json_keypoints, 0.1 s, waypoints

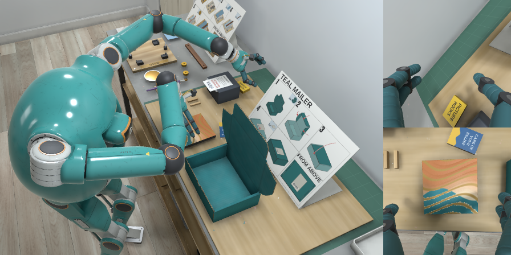R 348 201 108, 24 18 -95, 56 -83 -2, 126, tips 0 -89 137, 12 88 138, -12 88 138. L 627 475 152, 74 19 -65, -21 -85 -49, 90, tips 0 54 145, 12 -53 147, -12 -53 147. Base. Camera 494 -737 1091, -9 67 -74, 99 13 0
{"right": {"points": [319.1, 179.0, 222.1, 307.3, 261.6, 109.1, 389.1, 140.6, 106.5], "thumb": [0.0, -89.0, 136.6], "index": [11.5, 87.9, 137.8], "middle": [-11.5, 87.9, 137.8]}, "left": {"points": [538.6, 451.8, 229.8, 615.6, 428.7, 125.2, 638.5, 521.5, 179.2], "thumb": [0.0, 54.2, 145.2], "index": [11.5, -52.7, 147.1], "middle": [-11.5, -52.7, 147.1]}, "base": [0.0, 0.0, 0.000]}

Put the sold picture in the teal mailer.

{"right": {"points": [319.0, 178.9, 222.2, 307.2, 261.7, 109.2, 389.0, 140.7, 106.6], "thumb": [0.0, -89.4, 137.0], "index": [11.5, 88.2, 137.6], "middle": [-11.5, 88.2, 137.6]}, "left": {"points": [541.3, 464.2, 231.2, 608.1, 441.2, 119.9, 607.3, 545.9, 151.4], "thumb": [0.0, 53.6, 146.0], "index": [11.5, -53.0, 147.1], "middle": [-11.5, -53.0, 147.1]}, "base": [-0.1, -0.2, 0.000]}
